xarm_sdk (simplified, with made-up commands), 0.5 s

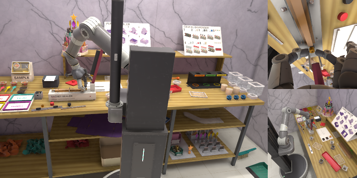R 470 385 89, 12 -32 -94, 98 -9 16, 17, tips 0 -21 158, 30 113 166, 0 19 160, -30 112 167. Base. Camera -1008 149 739, 91 -8 -40, -6 -100 7
arm.set_servo_cartesian([470.4, 385.2, 89.2, 170.6, 17.7, 81.7])
arm.set_gripper_position(94)
arm.move_thumb(0.0, -21.4, 157.9)
arm.move_index(30.3, 113.4, 165.9)
arm.move_middle(0.0, 18.7, 160.3)
arm.move_ring(-30.3, 112.5, 166.6)
base.move(0.0, 0.0, 0.0)

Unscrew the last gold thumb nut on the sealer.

arm.set_servo_cartesian([471.2, 383.5, 88.9, 170.7, 17.7, 49.6])
arm.set_gripper_position(96)
arm.move_thumb(0.0, -21.1, 158.0)
arm.move_index(30.3, 124.3, 157.5)
arm.move_middle(0.0, 19.0, 160.3)
arm.move_ring(-30.3, 124.8, 157.1)
